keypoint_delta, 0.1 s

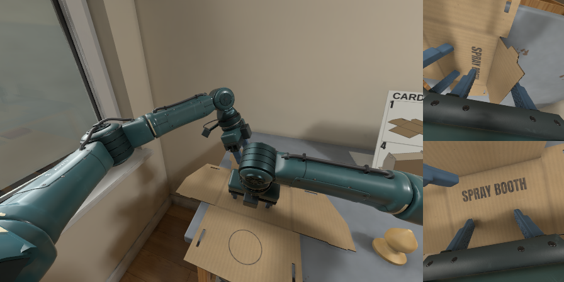R 112 381 316, 14 92 38, 94 0 -34, 80. L 112 328 430, 41 90 -14, 37 -2 93, 67. Base. Camera 399, 0 52 86, 100 0 0

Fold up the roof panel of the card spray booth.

R501510502496502499504501494 L501504501485504463510500529 B500500500
